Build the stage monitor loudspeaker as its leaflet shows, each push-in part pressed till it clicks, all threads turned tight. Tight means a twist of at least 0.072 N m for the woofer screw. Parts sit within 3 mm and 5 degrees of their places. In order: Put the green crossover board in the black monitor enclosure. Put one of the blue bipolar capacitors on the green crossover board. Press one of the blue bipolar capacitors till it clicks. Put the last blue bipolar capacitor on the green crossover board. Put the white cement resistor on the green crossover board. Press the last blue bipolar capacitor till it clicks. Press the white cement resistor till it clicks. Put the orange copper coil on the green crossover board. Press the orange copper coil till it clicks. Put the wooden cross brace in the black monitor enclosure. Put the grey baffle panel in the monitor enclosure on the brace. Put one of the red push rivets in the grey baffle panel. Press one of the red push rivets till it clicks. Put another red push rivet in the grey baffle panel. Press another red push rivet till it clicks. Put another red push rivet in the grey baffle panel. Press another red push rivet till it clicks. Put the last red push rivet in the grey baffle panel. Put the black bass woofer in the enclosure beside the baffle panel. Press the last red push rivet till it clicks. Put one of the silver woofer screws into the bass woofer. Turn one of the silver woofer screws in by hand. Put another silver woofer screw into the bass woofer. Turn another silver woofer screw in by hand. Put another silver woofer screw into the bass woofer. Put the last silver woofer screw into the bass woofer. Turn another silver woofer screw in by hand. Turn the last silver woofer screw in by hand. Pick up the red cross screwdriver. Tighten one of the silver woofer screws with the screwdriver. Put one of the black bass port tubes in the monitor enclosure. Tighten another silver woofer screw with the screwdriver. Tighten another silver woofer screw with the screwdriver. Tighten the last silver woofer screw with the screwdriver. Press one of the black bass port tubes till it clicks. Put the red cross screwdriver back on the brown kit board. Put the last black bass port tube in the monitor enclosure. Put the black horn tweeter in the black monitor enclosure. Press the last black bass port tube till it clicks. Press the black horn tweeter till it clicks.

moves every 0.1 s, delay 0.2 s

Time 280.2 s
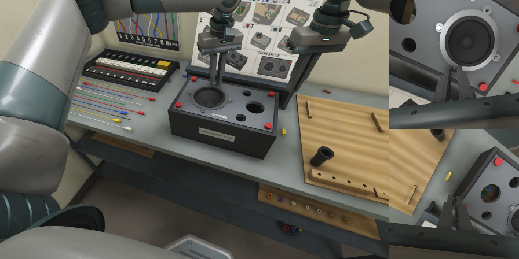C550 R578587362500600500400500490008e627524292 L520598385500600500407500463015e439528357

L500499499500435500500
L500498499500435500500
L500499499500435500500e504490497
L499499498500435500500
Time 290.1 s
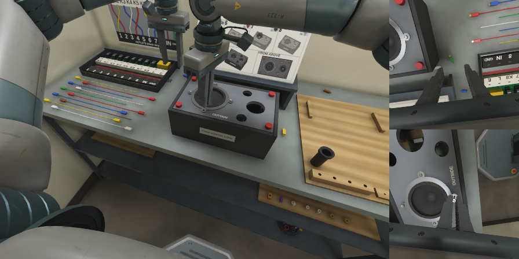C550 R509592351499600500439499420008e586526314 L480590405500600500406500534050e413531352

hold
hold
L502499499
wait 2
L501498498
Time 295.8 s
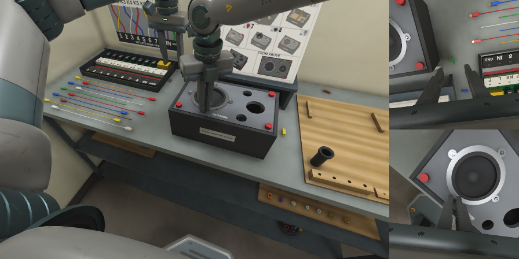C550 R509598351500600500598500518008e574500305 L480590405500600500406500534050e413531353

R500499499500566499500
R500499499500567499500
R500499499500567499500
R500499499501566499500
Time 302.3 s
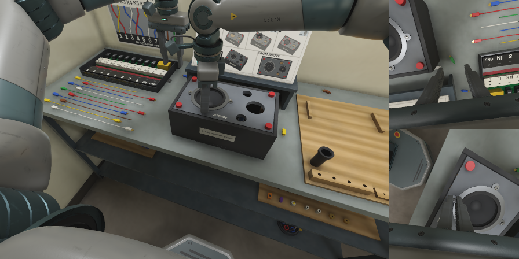C550 R509598351500600499509501600007e584519312 L480590405500600500406500534050e413531353

R500499499501566500500
R500499499500566500500
R500499500500566500500e489481494
R500499500500566500500
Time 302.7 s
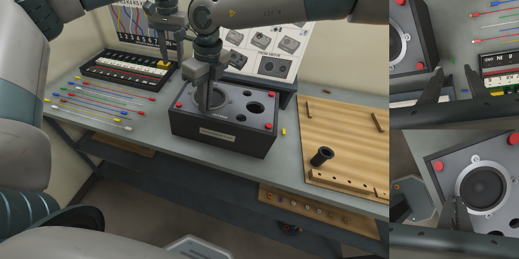C550 R509598351500600500578500562007e581512310 L480590405500600500406500534050e413531353

R500499500501566500500
R500499500501566499500
R500499500501566499500
R501499500500566499500
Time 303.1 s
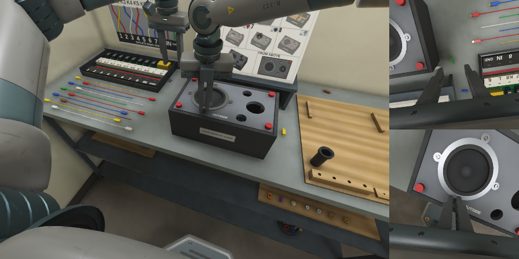C550 R509598351500600499599500487007e578505308 L480590405500600500406500534050e413531353

R501499500501566500500
R501499500501566500500e477478489
R501499499501566499500
R501499499500562499500
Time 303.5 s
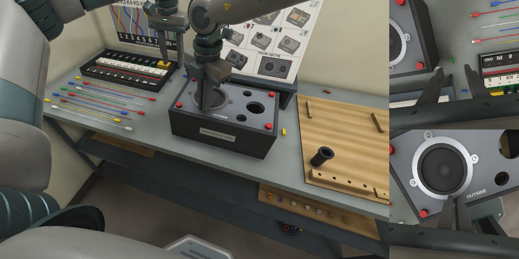C550 R509598351499600499559500419007e573498305 L480590405500600500406500534050e413531353

R501499499500543499500
R501499499500522500500
hold
R501499499500501500500
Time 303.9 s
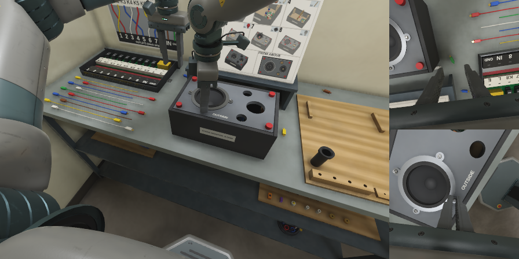C550 R509598351500600500497500400007e565490300 L480590405500600500406500534050e414531353

hold
R501499499500500500510
R501499499500500500507
hold
hold
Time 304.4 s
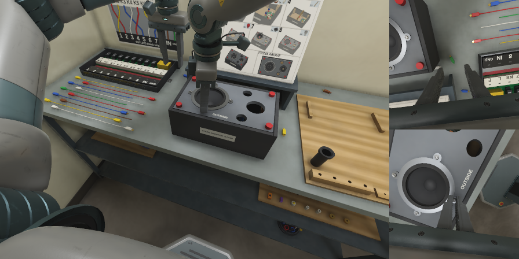C550 R509598351500600500495500400013e564490300 L480590405500600500406500534050e414531353

R501499498500496500500
R501499498500477500500
R501499498500455500500
R500499499500439500500
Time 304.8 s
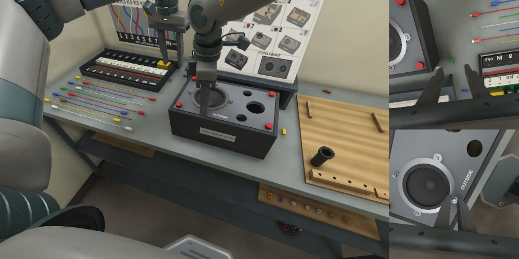C550 R509598351500600500495500400014e564490300 L480590405500600500406500534050e413531353

R501499500500433500500
R500499499500432500500
R500499499501432501500
R500499498500432501500
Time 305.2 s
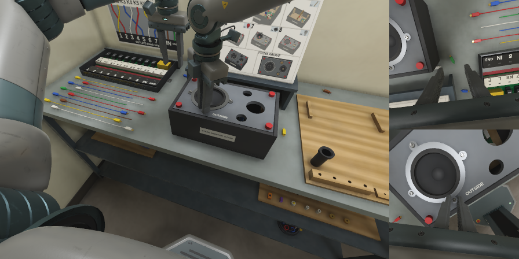C550 R509598351500600499555499417014e571496303 L480590405500600500406500534050e413531353

R501499499500432500500
R501499499500432500500e512523510
R501499499500433500500
R501499499500433501500
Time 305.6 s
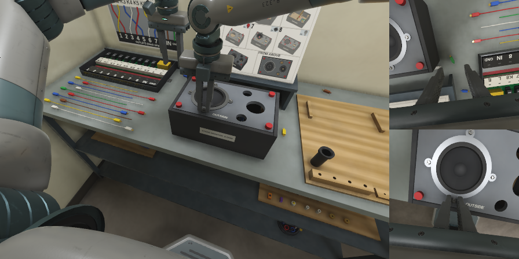C550 R509598351500600500599500485014e577505307 L480590405500600500406500534050e413531353

R500500498500432500500
R501499499500432500500
R500499498500432500500e506520506
R501499499500432501500
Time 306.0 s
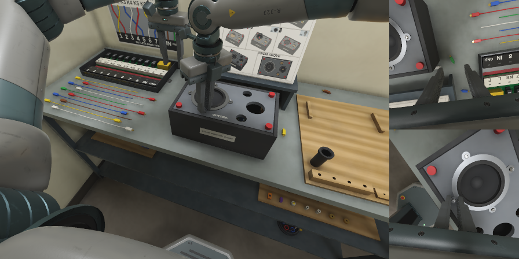C550 R509598351500600499584500554014e581512310 L480591405500600500406500534050e413531353

R500500498500432501500
R501499499500432500500
R500499498500432500500
R500499499500432500500e502515504
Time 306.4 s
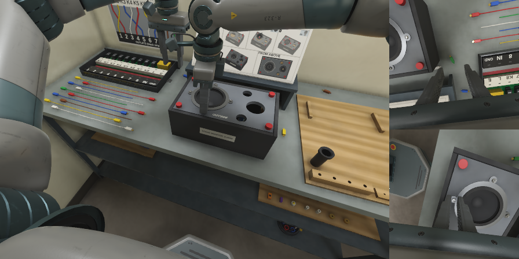C550 R509598351500600500507500600014e584519312 L480590405500600500406500534050e413531352

R501500498500432500500
R501499499500433500500
R501499498500433500500
R500499499500432500500
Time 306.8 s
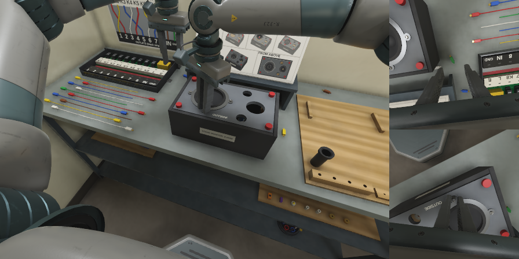C550 R509598351500600500431500572014e585524313 L480590405500600500406500534050e413531352

R501500499500432500500
R500499499500432500500e499512503
R501499499500436500500
R500499499500455500500
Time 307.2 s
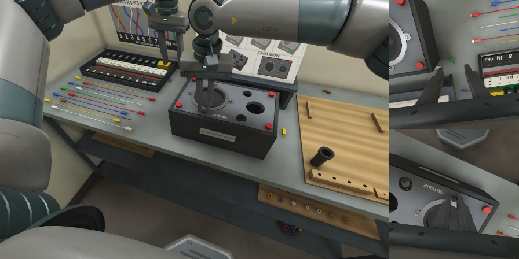C550 R509598351500600500400500498014e586530315 L480590405500600500406500534050e413531352

R501499499500477500500
hold
hold
hold
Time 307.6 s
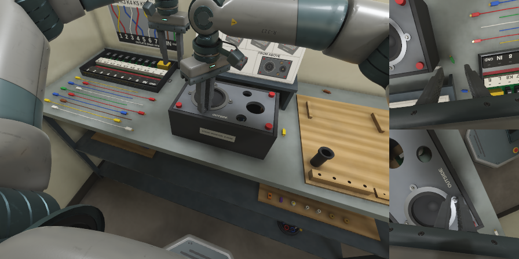C550 R509598351500600499418500442014e586532315 L480590405500600500406500534050e413531352

R500499498501500500485
hold
hold
hold
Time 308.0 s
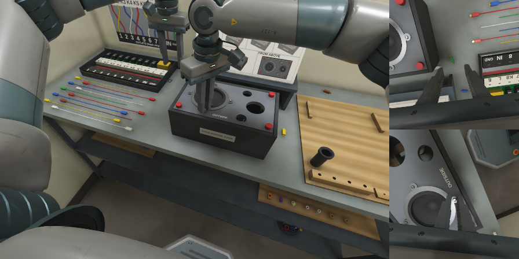C550 R509598351500600500419500441007e586532315 L480590405500600500406500534050e413531352

R501499499500504500500
R501499499500523500500
R501499499500545500500
R501499498500561500500e498490498
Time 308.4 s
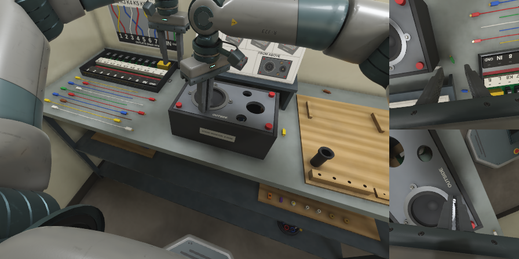C550 R509598351500600500417500444007e586532315 L480590405500600500406500534050e413531352

R501499498500567500500
R500499498500568500500
R500499498500568500500
R500499498500568500500
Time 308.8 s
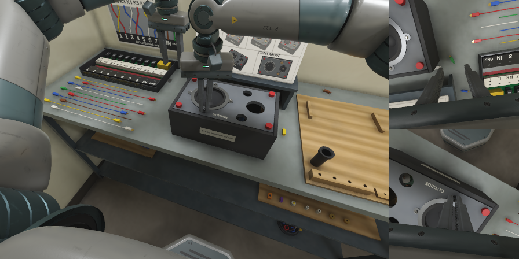C550 R509598351500600500401500512007e586528314 L480590405500600500406500534050e413531352

R500499498500568500500e496488498
R500499499500568500500
R500499499500568500500
R500499499500568500500e495485496
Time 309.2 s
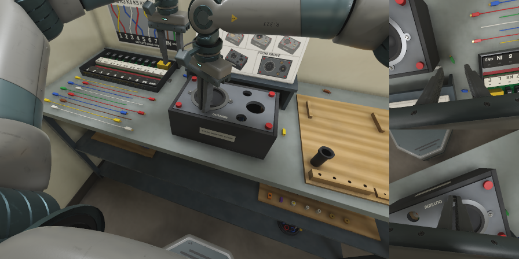C550 R509598351500600500442500581007e585524313 L480590405500600500406500534050e413531352

R500499499501568500500
R500499499501568500500
R500499499501567500500
R500499499501567500500
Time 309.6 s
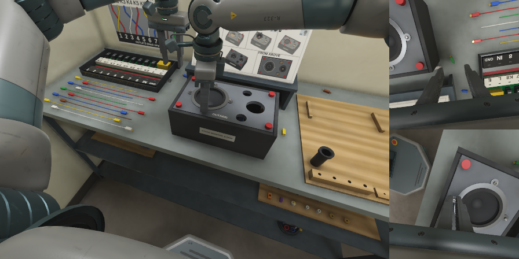C550 R509598351500600499520500598007e583518312 L480590405500600500406500534050e413531353

R500499499500568500500e491481495
R500499499500568500500
R500499499500568500500
R500499499501568500500
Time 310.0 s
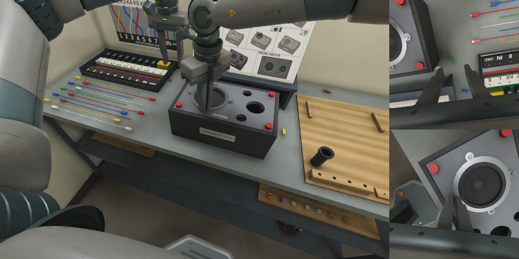C550 R509598351500600499586500551007e581513310 L480590405500600500406500534050e413531353

R500499500501568499500
R500499500501568499500
R500499499500568500500e481478491
R500499499500568500500
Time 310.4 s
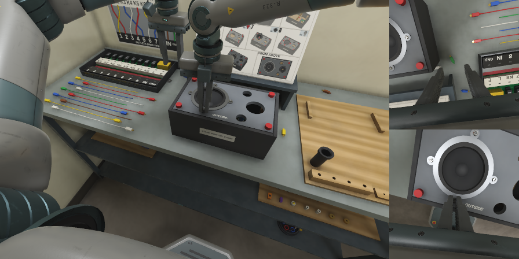C550 R509599351500600500596500471007e578505308 L480591405500600500406500534050e413531353

R501499499500568500500
R501499499500568499500
R501499499500564499500
R501499499500545499500
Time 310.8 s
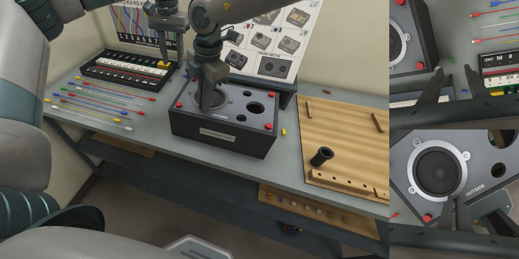C550 R509598351499600500544500410007e571497304 L480590405500600500406500534050e413531353

hold
hold
hold
hold
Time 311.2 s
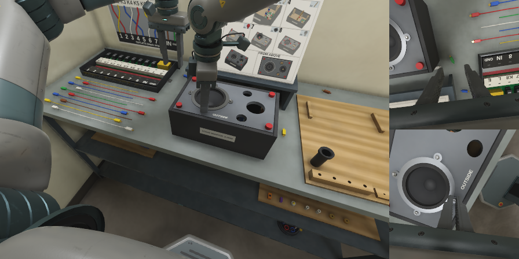C550 R509598351500600500495500400007e565491300 L480590405500600500406500534050e414531353

R501499499500500500513
hold
R501499499
hold
hold
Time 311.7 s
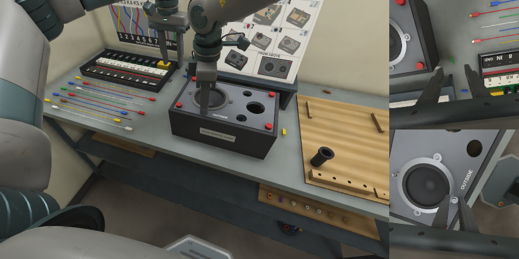C550 R509598351500600499495499400020e565491300 L480590405500600500406500534050e413531353

hold
R501489498501498500500
R504478497501496500500
R517469493500493500500
R534468488500490500530
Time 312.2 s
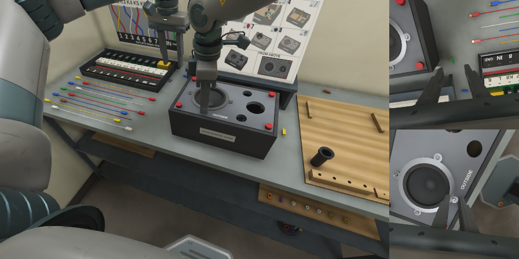C550 R509597351500600500496500400020e565491300 L480590405500600500406500534050e413531352

R550479484500488500500
R560493481500488500500
R564504479499488500500
R565507478499489500500
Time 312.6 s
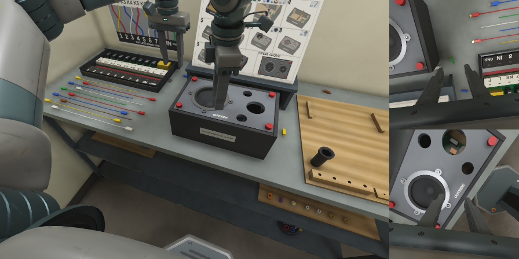C550 R521588348500600500508500400050e576485295 L480590405500600500406500534050e414531353

R564507478500488500500
R565508478500488500500
R565507479500488499500
R565507479500489499500
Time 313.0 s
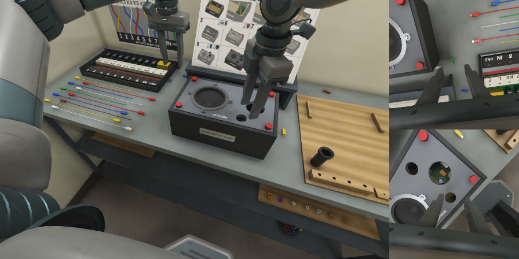C550 R544590341499600500523500403050e596484287 L480590405500600500406500534050e413531353

R564507479500489499500e560523473
R564507479500488500500
R565508478499488500500e562535469
R566508478499488500500e557535466
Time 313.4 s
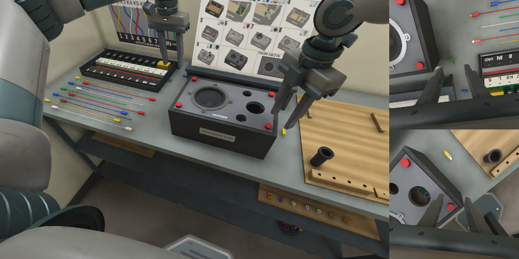C550 R566593334500600501536501407050e616488278 L480590405500600500406500534050e413531353

R565508479500489499500e551533463
R565508479500488499500e548535461
R564507479500488499500e544537460
R564507479500488499500
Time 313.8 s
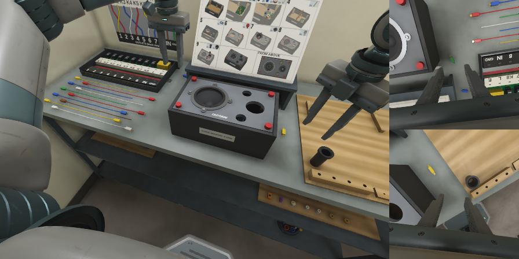C550 R589596327499600500549500413050e637500265 L480590405500600500406500534050e413531353

R565507479500489499500
R564508479500489499500e528530459
R564508479500489500500e526535460
R564508479500488500500
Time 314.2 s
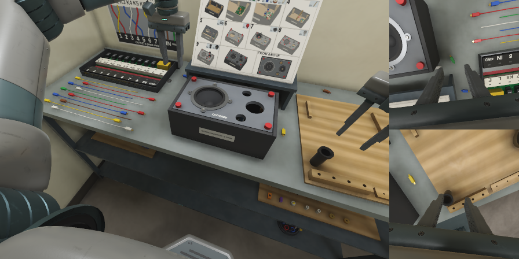C550 R612599320500600500562501421050e652511249 L480590405500600500406500534050e413531353

R565507479500488499500
R564507479500488499500
R563507479500488499500
R563507479500488499500e508517471
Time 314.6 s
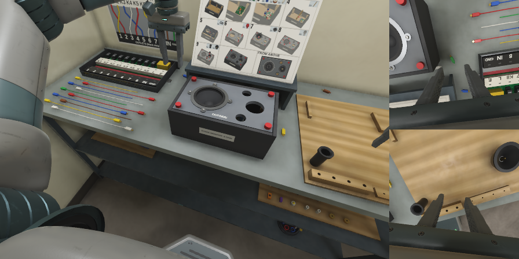C550 R635602313499600500572501431050e661523234 L480590405500600500406500534050e413531353

R563507479500488499500e506515475
R564506479500489499500
R564506480500489499500e505520484
R564507480500488499500
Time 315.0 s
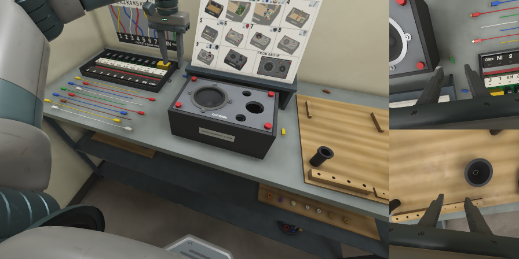C550 R657605306499600500582501442050e664530222 L480590405500600500406500534050e413531353

R563507479500488499500
R563507480500488499500
R563506480500488499500
R563507480500488499500
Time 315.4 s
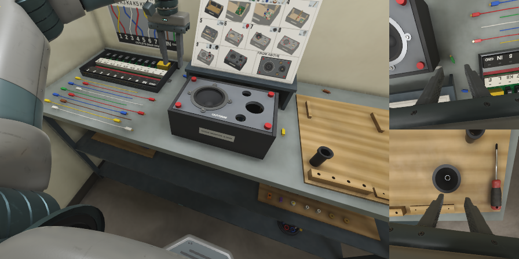C550 R680607299499600500589501454050e666537216 L480590405500600500406500534050e412531353

R561511480500488499500e500504508
R556516482500489498500e500504512
R538521488500490498500e500504512
R519523495500492498500
